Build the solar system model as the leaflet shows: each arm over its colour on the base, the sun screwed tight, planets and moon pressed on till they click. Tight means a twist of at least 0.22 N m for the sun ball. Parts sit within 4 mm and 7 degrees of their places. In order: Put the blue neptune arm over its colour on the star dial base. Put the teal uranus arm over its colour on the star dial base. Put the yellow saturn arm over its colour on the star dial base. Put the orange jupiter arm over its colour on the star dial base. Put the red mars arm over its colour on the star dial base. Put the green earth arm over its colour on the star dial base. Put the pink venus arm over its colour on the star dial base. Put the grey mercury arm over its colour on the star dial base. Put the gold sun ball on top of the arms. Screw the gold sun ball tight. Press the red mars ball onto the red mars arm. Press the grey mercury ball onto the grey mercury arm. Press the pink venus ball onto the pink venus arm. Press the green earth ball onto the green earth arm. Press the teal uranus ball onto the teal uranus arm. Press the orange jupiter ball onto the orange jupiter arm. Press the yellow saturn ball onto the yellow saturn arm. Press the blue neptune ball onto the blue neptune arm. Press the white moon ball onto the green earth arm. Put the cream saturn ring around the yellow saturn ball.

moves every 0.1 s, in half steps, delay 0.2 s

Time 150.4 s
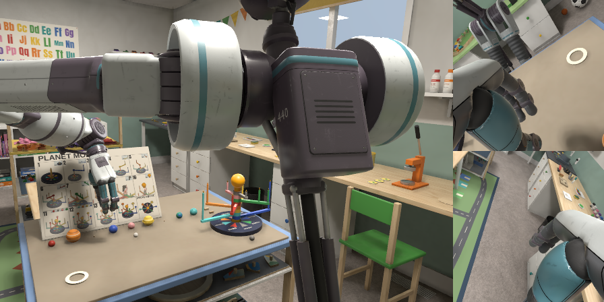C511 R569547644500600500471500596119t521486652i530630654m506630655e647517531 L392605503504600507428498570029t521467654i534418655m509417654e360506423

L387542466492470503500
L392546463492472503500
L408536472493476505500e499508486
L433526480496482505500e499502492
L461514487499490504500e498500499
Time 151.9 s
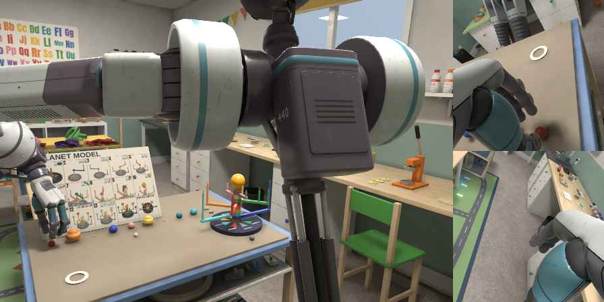C511 R569547644500600500471500596119t521486652i530630654m506630655e647517531 L361622492500600500412500548029t521467654i534418655m509417654e360512417

L500532500
L502520501
hold
L501506498
hold
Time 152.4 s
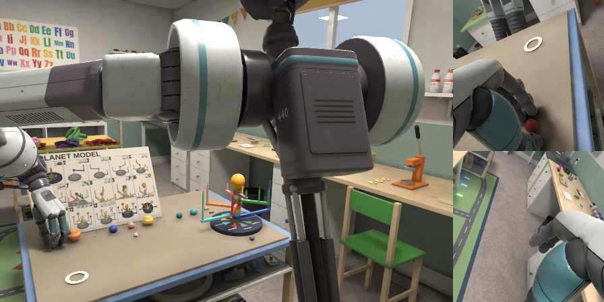C511 R569546644500600500471500596119t521486652i530630654m506630655e646517531 L361627493500600500412500548029t522467654i534418655m509417654e360514419

Lt499495500i500504500m500503500
Lt499493500i500505500m500505500
Li500505500
Lt500492499i500506500m500505500
L501506498t500491499i500506500m500505500
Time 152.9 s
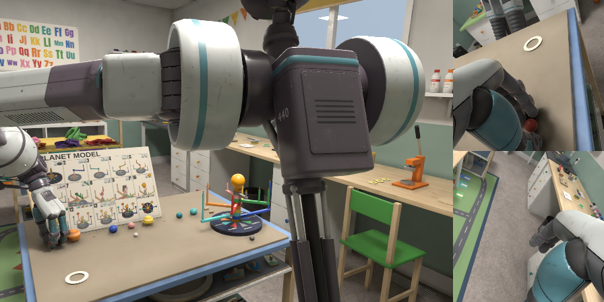C511 R569547644500600500471500596119t521486652i530630654m506630655e646517531 L360627493499600500412499548024t522466654i534422655m509421654e360514419

Li500506500m500505500
Lt500491499i500501500m500505500
Lt500490499m500505500
Lt500491499m500501500
Lt500490499m500499500
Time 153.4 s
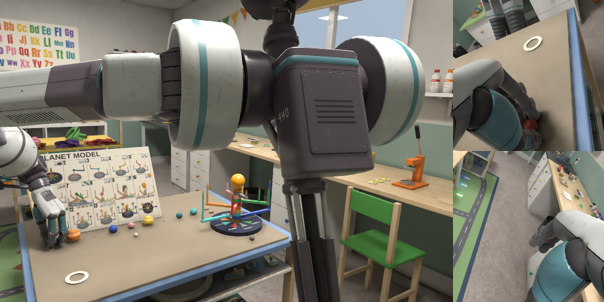C511 R569547644500600500471500596119t521486652i530630654m506630655e647517531 L361627493499600500412499548014t522461655i534426655m509428655e360514419

Lt500492499
Lt500492498i499504499m500504499
Lt500491497m500505498
Li499506499m500506499
Lt500490497
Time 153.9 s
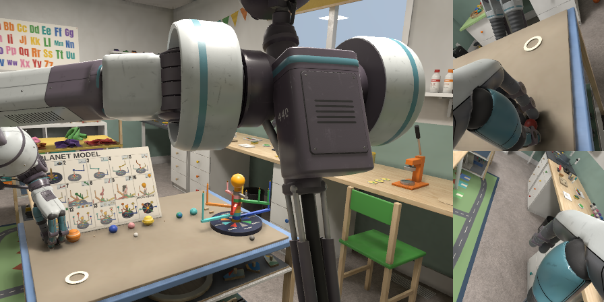C511 R569547644500600500471500596119t521486652i530630654m506630655e647517531 L360627493499600500412499548011t522459655i534426655m509428655e360514419

Li500504499
Lm499503498
hold
hold
L501488498e498490499
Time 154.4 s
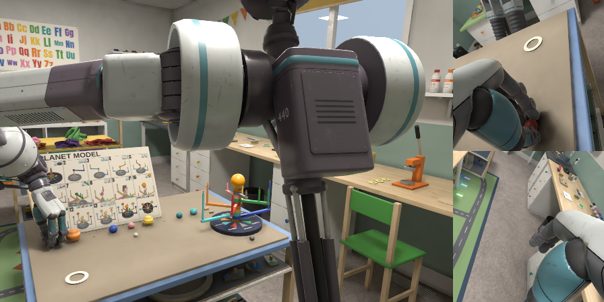C511 R569547644500600500471500596119t521486652i530630654m506630655e647517531 L361627493499600500412499548010t522459654i534427655m509429655e360514419

L501466498e496482489
L507432501e494472479
L520410501
L555408510
L588426514
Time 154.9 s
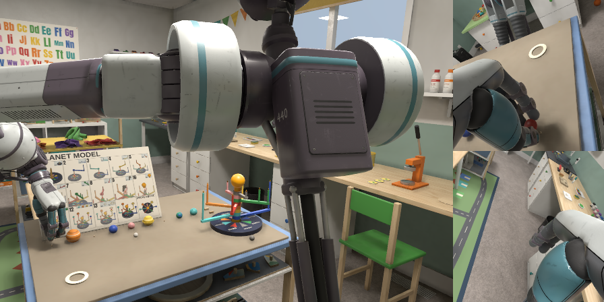C511 R569546644500600500471500596119t521486652i530630654m506630655e647517531 L364612493500600501412499548010t521458654i534427655m509429655e359509415

L612448522e498486499
L621466524e501488514
L627474527e502494525
L627476524e504496535
L628478523e504498538
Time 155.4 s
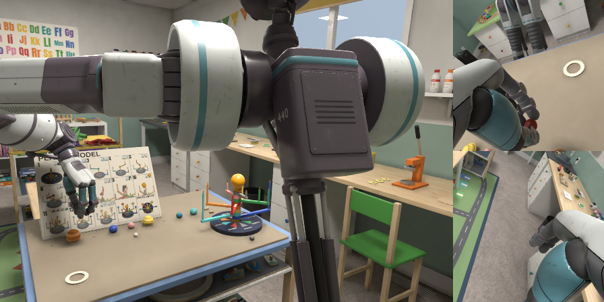C511 R569546645500600500471500596119t521486652i530630654m506630655e647516531 L394601499499600500412499548010t521458654i534427655m509429655e359505414

L628474525t502491498i499505498m500504499e506496545
L630476524e509496555
L628476525
L628476525
L628476525498500499500e517496572
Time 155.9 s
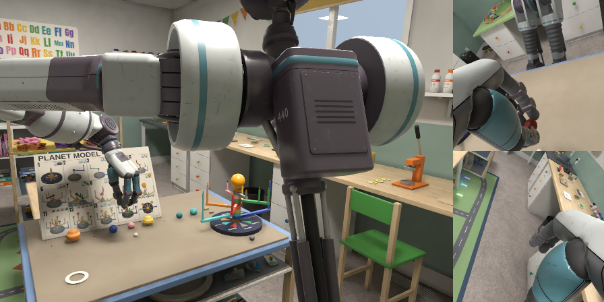C511 R569547644500600500471500596119t521486652i530630654m506630655e646517531 L423595505499600500412499548010t521458654i534427655m509429655e361504427

L628476523e522494579
L628476525e526494583
L628478525e532494588
L628476525e538494591
L628474525e543494592
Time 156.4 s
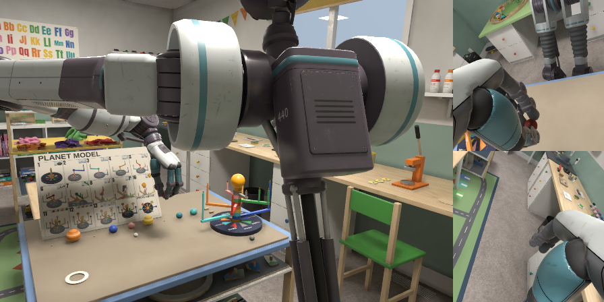C511 R569547644500600500471500596119t521486652i530630654m506630655e646517531 L460588512499600499412500548010t521458654i534427655m509429655e367503448

L630476527e550494595
L628478525501500498500e557494596
L628478525e563492596
L627486524e568494593
L617496523e569502585
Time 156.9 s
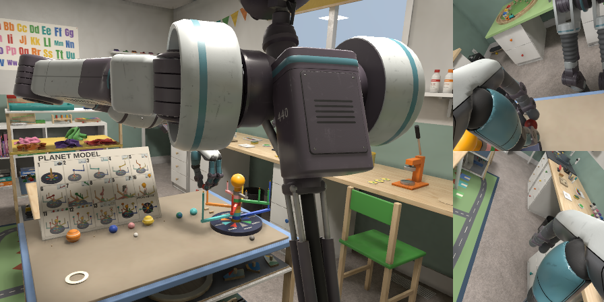C511 R569546645500600500471500596119t521486652i530630654m506630655e646516531 L489582519499600500412499548010t521458654i534427655m509429655e381500473

L585508517e552508560
L550524509e534516537
L522520505
hold
hold
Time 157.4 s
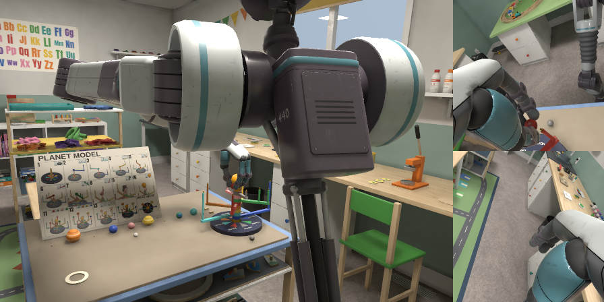C511 R569547645500600500471500596119t521486652i530630654m506630655e647517531 L509584523500600500412500548010t521458654i534427655m509429655e393501487

hold
hold
hold
L503502500
hold
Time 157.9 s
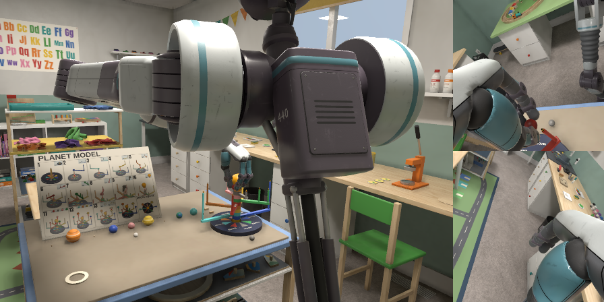C511 R569547644500600500471500596119t521486652i530630654m506630655e647517531 L509584522500600500412500548010t521458654i534427655m509429655e393501487

hold
hold
L494508495
L488514490
L489516491
L494512498
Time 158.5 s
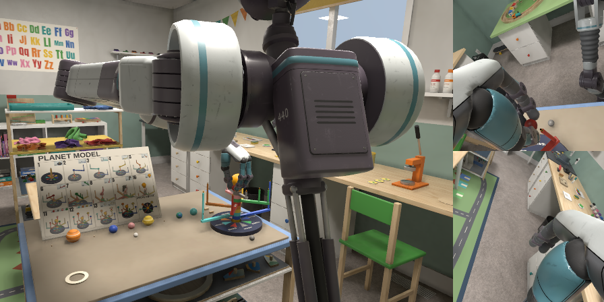C511 R569547644500600500471500596119t521486652i530630654m506630655e647517531 L508586521500600500412500548010t521458654i534427655m509429655e392503486

L500512500
L502510501
hold
L500502500
hold
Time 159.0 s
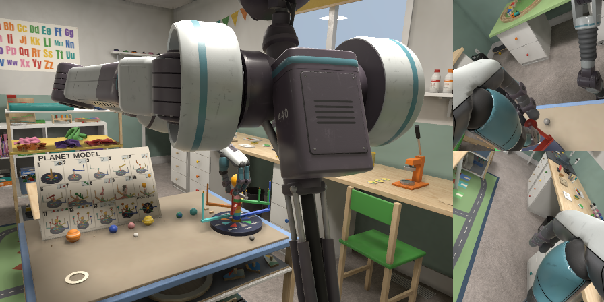C511 R569547644500600500471500596119t521486652i530630654m506630655e647517531 L507588521500600500412500548010t522458654i534427655m509429655e392504486

hold
Lt502490498m500505498
L500502500t503484495i498508497m500508496
L500508500t504477492i497511496m499511495
L500514500m499510495
L500516500
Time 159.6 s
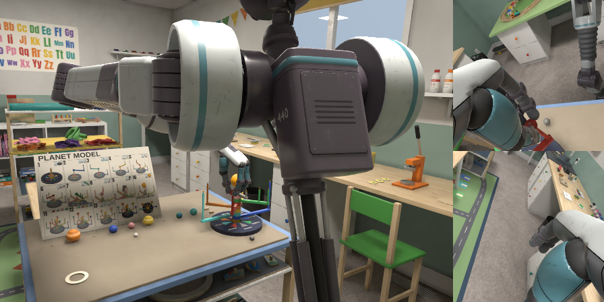C511 R569547644500600500471500596119t521486652i530630654m506630655e647517531 L507589521500600500412500548008t522458654i534427655m509430654e392505486

L500522500t503478493
hold
Lt501477493i499510497
L499512502e503498503
L499504502
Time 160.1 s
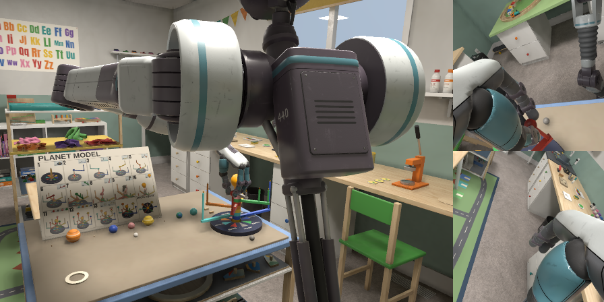C511 R569547644500600500471500596119t521486652i530630654m506630655e646517531 L507590521500600500412500548008t522458654i534428655m509431653e392505486

L500498500
L500494500
L500492500
hold
hold
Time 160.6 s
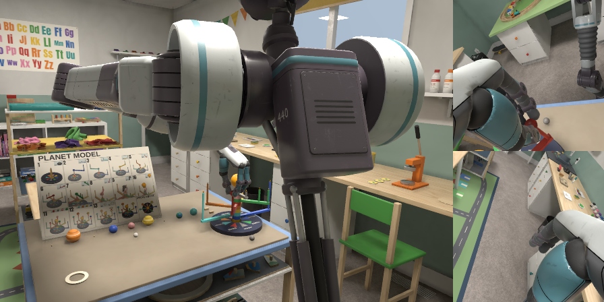C511 R569547645500600500471500596119t521486652i530630654m506630655e647517531 L507589521500600500412500548007t522456654i535427655m509430654e392504486

Lt501484495i498509497m500507497
Lt500494498i499503499m500502499
Lt500501500i500499500m500499500
hold
Li500499500m500499500
Lt500501500i500499500m500498500
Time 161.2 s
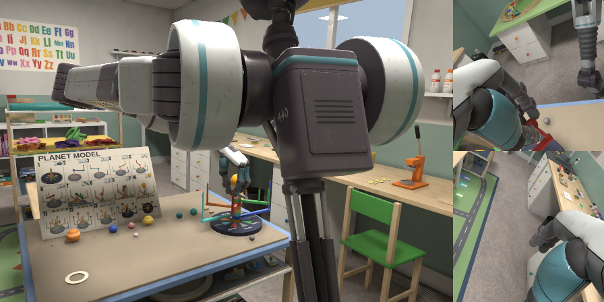C511 R569547645500600500471500596119t521486652i530630654m506630655e647517531 L507588521500600500412500548010t522458654i535426655m509430654e392504486

Lt500503500i500497500m500496500
Lt500507499i500494500m500492500
Lt500508499i499492499m500490500
Lt499505499i499495499m500493500
Li499498500
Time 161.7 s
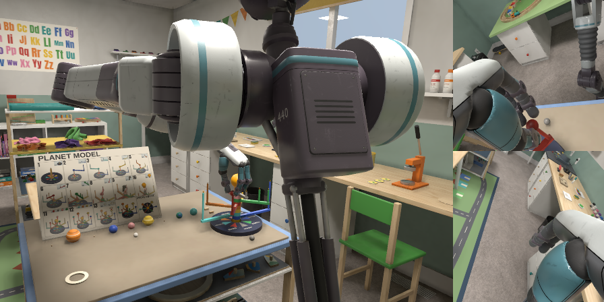C511 R569547644500600500471500596119t521486652i530630654m506630655e647517531 L507588521500600500412500548025t522465653i534419655m509420654e392504486

Li500501500
L500498500i500501500
L500478497
L503460490500498500500
L518464457500484500500e486466485
L530486428499470502500e483464480
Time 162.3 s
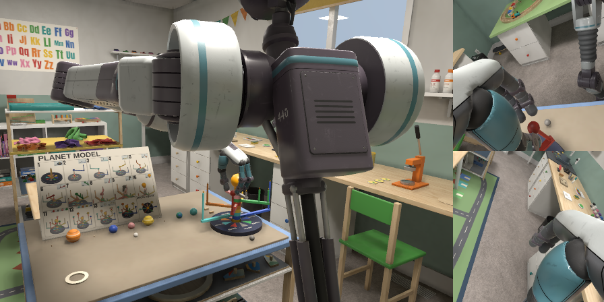C511 R569547645500600500471500596119t521486652i530630654m506630655e647517531 L508584520500600500412500547027t521466653i534419654m509419654e391502485

L534516439500456503500e483472483
L530538471502446501500e500466497
L529554491501444498500e511466509
L527554502501446498500e517482514
L525554505501448498500e505530507
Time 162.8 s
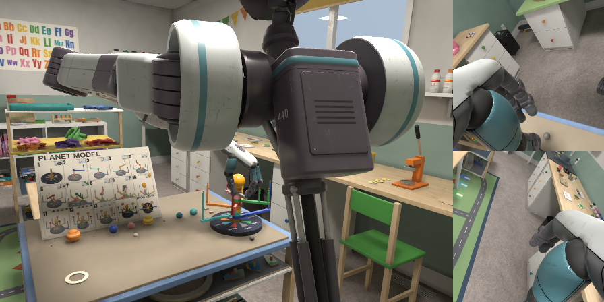C511 R569547644500600500471500596119t521486652i530630654m506630655e647517531 L516590509499600500400499505027t521466653i534419654m509419654e390493484

L522554505501450498500e490588494
L522556505501450498500e486620485
L523568509503446500500
L527578515504442498500
L525576511504450498500
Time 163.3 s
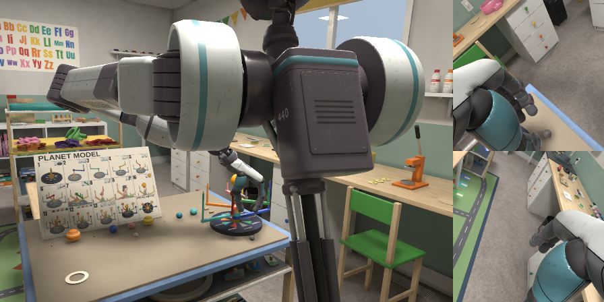C511 R569546644500600500471500596119t521486652i530630654m506630655e647516531 L522605511499600498408499460027t521466653i534419654m509419654e391513484

L516562509504466498500
L507542504504482501500
L503522500
L500506500503498500500
hold
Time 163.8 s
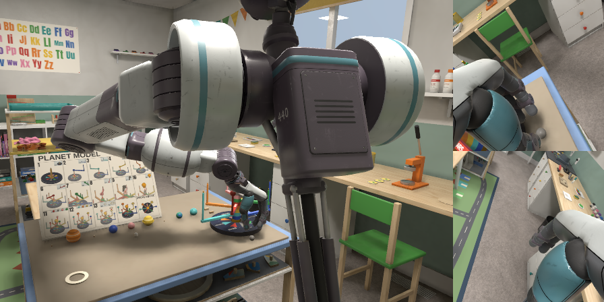C511 R569547644500600500471500596119t521486652i530630654m506630655e647517531 L525617512500600499419499441027t521466653i534419654m509419654e393535480

L500502500
L502514501
L503538503
L503552503e508530497
L500550503e508526497
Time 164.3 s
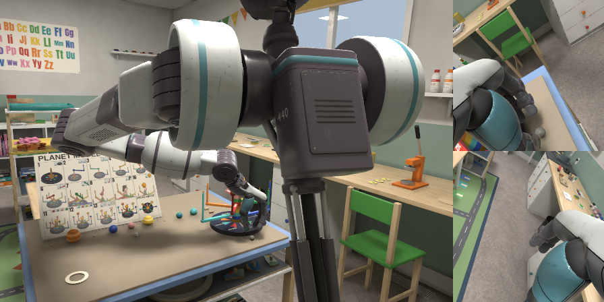C511 R569547644500600500471500596119t521486652i530630654m506630655e647517531 L526622513500600500419500441027t521466653i534419654m509419654e394538479

L499534502
L498516499
Li500499500
hold
hold
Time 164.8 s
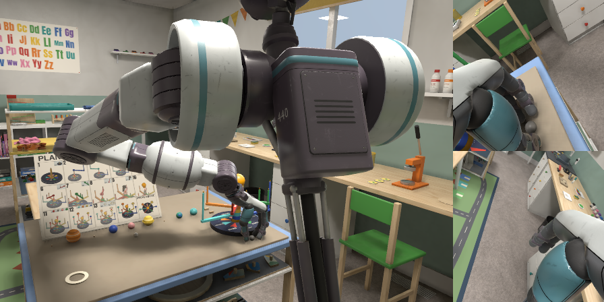C511 R569546644500600500471500596119t521486652i530630654m506630655e647517531 L526627513500600500419500441027t521466653i534419654m509419654e395542479

Lt501500500
L498504499t501498500m500501500
Lt500495500i500504500m500504500
hold
Lm500504500
Lt501494500i500504500m500504500
Li500504500m500504500
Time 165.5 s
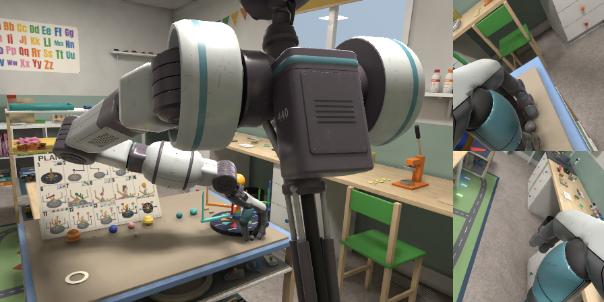C511 R569547644500600500471500596119t521486652i530630654m506630655e646517531 L526627513500600500419500441022t520464653i534422654m509422654e395542479

Lt501494499i500504500m500504500
Lt501492499i500504500m500504500
Lt501492499i500504500m500504500
Li500504500m500504500
Lt501491499i500505500m500504500
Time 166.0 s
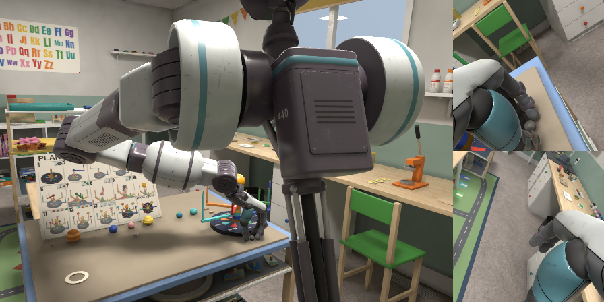C511 R569547644500600500471500596119t521486652i530630654m506630655e646517531 L525627513500600500419499441014t521463654i534428654m509429654e395541479

Lt501490499i500505500m500504500
Lt501495499i500505500m500505500
Lt501492498i499501500m500500499
L500506503t501489497i499501499m500501499
Li499500499m500500499
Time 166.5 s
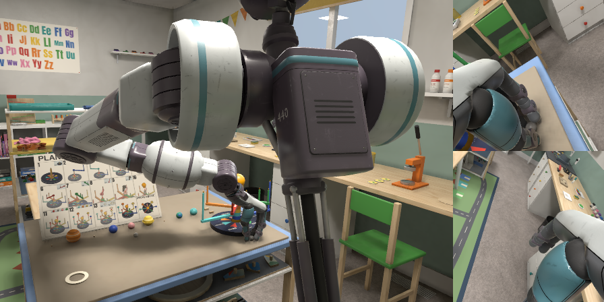C511 R569547644500600500471500596119t521486652i530630654m506630655e647517531 L526627513499600500419499441009t521462655i534433655m509433655e395541479

Lt501488497i500503499m500502499
Lm500503499
hold
L500502503
L500486503
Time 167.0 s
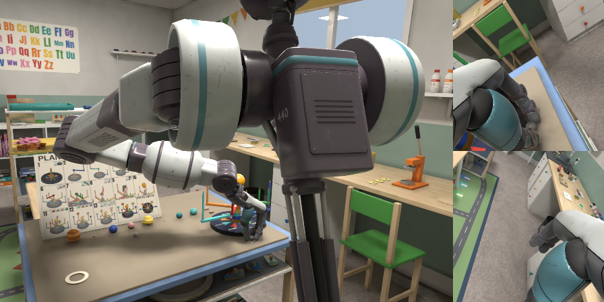C511 R569546644500600500471500596119t521486652i530630654m506630655e647517531 L526627513500600500419500441008t521461654i534432655m509432654e395541479

L500462500
L500426500e491452511
L500396497e489430517
L500374500e487416521
L500368503499504502500e487406521
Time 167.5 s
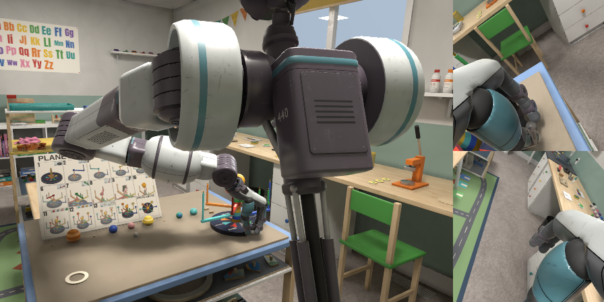C511 R569546645500600500471500596119t521486652i530630654m506630655e647516531 L526613513500600501419501441007t521459654i535431655m509432654e393533481

L496370523499516502500e490382521
L491382545497530500500i498505498e494366516
L488422558497540500500e503376515
L485462564497544500500e513400519
L484484568498544499500e520438520
